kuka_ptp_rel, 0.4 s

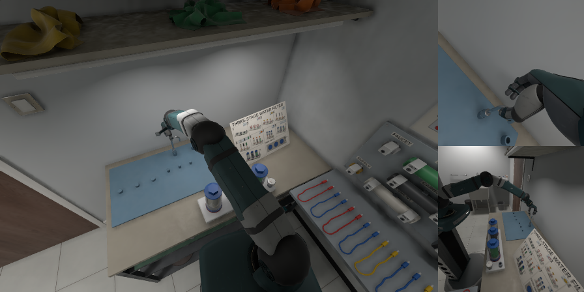R joints -24 64 57 22 0, 747 323 184, 0 0 -100, 91 40 0, 30, tips 15 24 125, 24 69 125, 6 69 125. Torso joints 704. Base. Head -10 49. Camera 17 159 893, 65 -11 -75, -17 -98 0

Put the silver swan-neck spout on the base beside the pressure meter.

PTP_REL {A1 0.11, A2 0.57, A3 -0.55, A4 0.10, A5 -0.12}
GRIP(30.6)
